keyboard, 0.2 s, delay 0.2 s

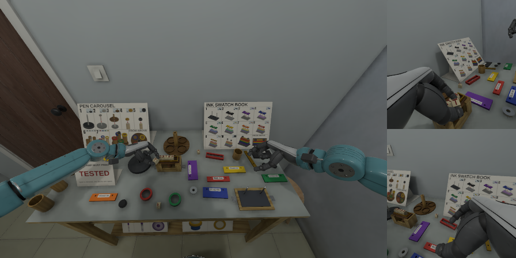R 227 404 291, -67 74 -1, -2 0 100, 33, tips 15 14 124, 15 80 126, 6 43 74. L -177 493 362, 58 81 -13, -48 21 -85, 9, tips 15 -28 124, 16 -60 126, 7 -45 63. Base. Camera 652, 0 65 76, 100 0 0

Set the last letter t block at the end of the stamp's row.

L> d16 f3 w12 i1 q6 x9
